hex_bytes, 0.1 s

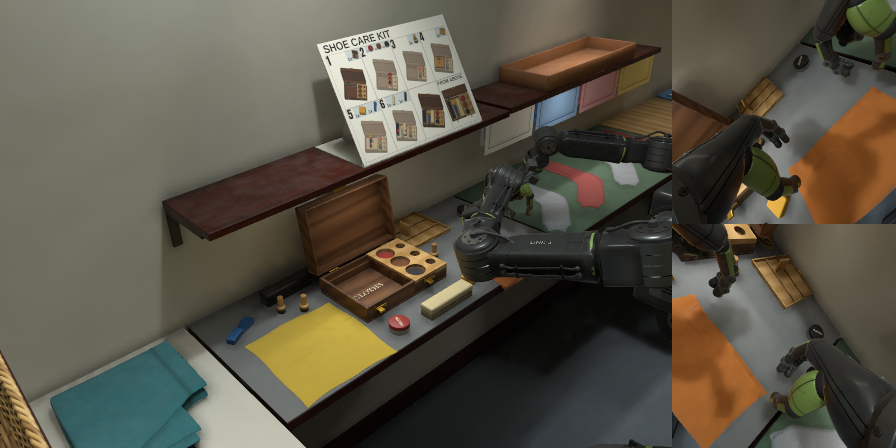R 470 838 1532, 22 96 -14, -84 26 48, 30, tips 15 24 124, 24 69 125, 6 69 125, -10 41 66, -21 39 60. L 341 834 1388, 7 99 -10, 48 -12 -87, 52, tips 15 -13 124, 24 -80 125, 6 -80 125, -10 -41 66, -22 -39 60. Base. Camera 913, -3 48 88, 100 6 0

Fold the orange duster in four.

8037F37F77BF7CD757AF780080080080080080080080080080080080080080080084E84E7EC8C07FD82674E800800800800800800800800800800800800800800800800800800
